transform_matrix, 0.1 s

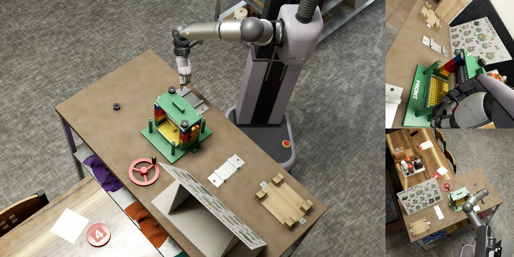R 228 -474 176, -1 0 -100, 99 12 -1, 21, tips 12 18 107, 17 51 105, 2 52 105, -11 73 102. Base. Camera 1411 -588 1646, -54 7 -84, 5 100 6
matrix: -0.121 0.993 -0.007 0.228 0.993 0.121 -0.002 -0.474 -0.001 -0.008 -1.000 0.176; gripper: 0.021; thumb: 0.012 0.018 0.107; index: 0.017 0.051 0.105; middle: 0.002 0.052 0.105; ring: -0.011 0.073 0.102
base: 0.000 0.000 0.000

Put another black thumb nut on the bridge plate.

matrix: -0.308 0.951 -0.001 0.283 0.951 0.308 0.003 -0.454 0.003 0.000 -1.000 0.201; gripper: 0.006; thumb: 0.013 0.050 0.097; index: 0.017 0.035 0.099; middle: 0.004 0.037 0.098; ring: -0.010 0.073 0.102
base: 0.000 0.000 -0.001
